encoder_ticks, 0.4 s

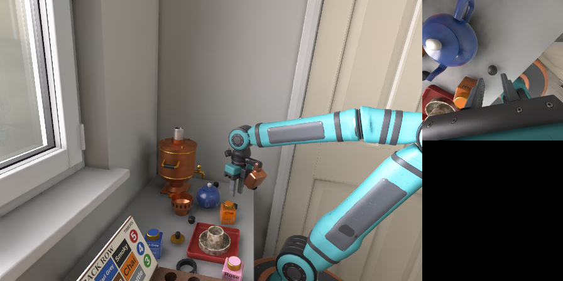R joints -4 -30 139 0 71 -164, 336 18 78, 0 0 -100, -22 -98 0, 34. Camera -66 806 558, 54 -79 -30, -81 -58 8
2007,1707,3630,2048,2856,186,34

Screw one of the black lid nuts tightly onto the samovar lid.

2005,1728,3677,2048,2788,188,34
